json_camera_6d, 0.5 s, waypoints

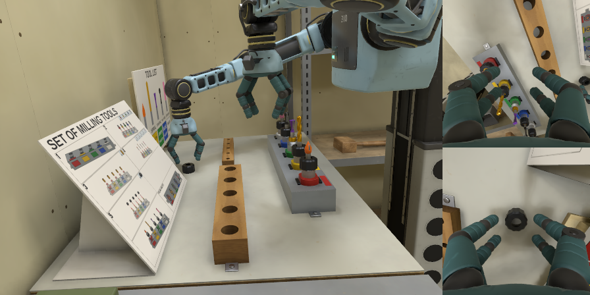R -113 30 1042, 9 95 30, -97 15 -19, 50, tips 18 -33 130, 19 33 131, -19 34 131, -19 -33 131. L 100 -84 724, 9 95 29, -88 -6 47, 46, tips 18 31 131, 19 -31 131, -19 -31 130, -19 31 131. Base. Camera 376, -9 -95 -29
{"right": {"position": [-0.113, 0.030, 1.042], "rotation": [0.222, 0.271, -0.937, -0.971, 0.149, -0.187], "gripper": 0.050, "thumb": [0.018, -0.033, 0.130], "index": [0.019, 0.033, 0.131], "middle": [-0.019, 0.034, 0.131], "ring": [-0.019, -0.033, 0.131]}, "left": {"position": [0.100, -0.084, 0.724], "rotation": [-0.465, 0.299, -0.833, -0.881, -0.065, 0.469], "gripper": 0.046, "thumb": [0.018, 0.031, 0.131], "index": [0.019, -0.031, 0.131], "middle": [-0.019, -0.031, 0.130], "ring": [-0.019, 0.031, 0.131]}, "base": [0.000, 0.000, 0.000]}

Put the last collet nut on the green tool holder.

{"right": {"position": [-0.113, 0.032, 1.043], "rotation": [0.221, 0.267, -0.938, -0.971, 0.148, -0.187], "gripper": 0.049, "thumb": [0.018, -0.031, 0.130], "index": [0.019, 0.031, 0.131], "middle": [-0.019, 0.031, 0.131], "ring": [-0.019, -0.031, 0.131]}, "left": {"position": [0.099, -0.085, 0.726], "rotation": [-0.465, 0.298, -0.833, -0.881, -0.064, 0.469], "gripper": 0.046, "thumb": [0.019, 0.031, 0.130], "index": [0.019, -0.031, 0.131], "middle": [-0.019, -0.032, 0.130], "ring": [-0.019, 0.031, 0.131]}, "base": [0.000, 0.000, 0.000]}
